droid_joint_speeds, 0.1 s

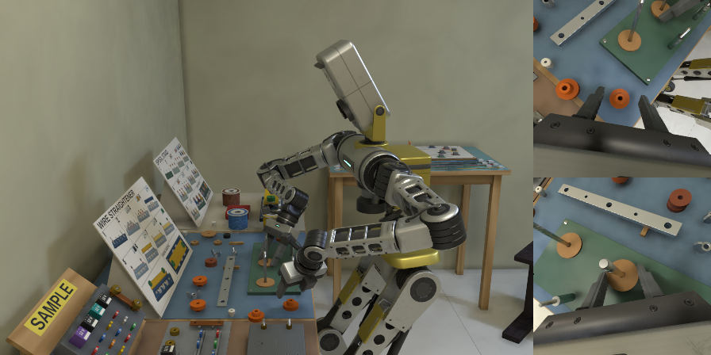R joints 66 22 -94 124 -149 80 73, 370 31 28, 50 30 -82, 51 -86 0, 51. L joints 102 94 -121 123 -74 49 -51, 340 284 53, 21 -53 -82, -93 -36 0, 61. Torso joints 362. Base. Camera 555 1540 733, -12 -95 -28, -99 13 -2

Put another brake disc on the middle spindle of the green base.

[0.00, 0.00, 0.00, 0.01, -0.01, 0.01, 0.01, 0.59, 0.00, 0.00, 0.00, 0.00, 0.00, 0.00, 0.00, 0.45, 0.000, 0.000, 0.000, 0.00]
